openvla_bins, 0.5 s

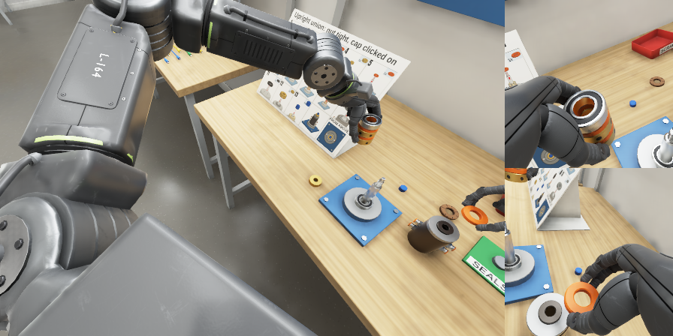R 439 90 425, -41 50 76, 14 -79 59, 36, tips 13 13 105, 20 61 105, 6 62 105, -9 35 47, -18 35 43. L 249 -78 488, 24 82 52, -83 45 -33, 35, tips 12 -14 104, 20 -62 105, 6 -62 106, -9 -36 47, -18 -35 43. Base. Camera 528, 0 -60 -80

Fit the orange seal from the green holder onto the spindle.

44 79 135 128 128 128 66 128 128 128 128 128 128 128 128 128 128 128 128 128 128 128 128 128 128 128 128 128 62 128 128 128 128 128 128 128 128 128 128 128 128 128 128 128 128 128 128
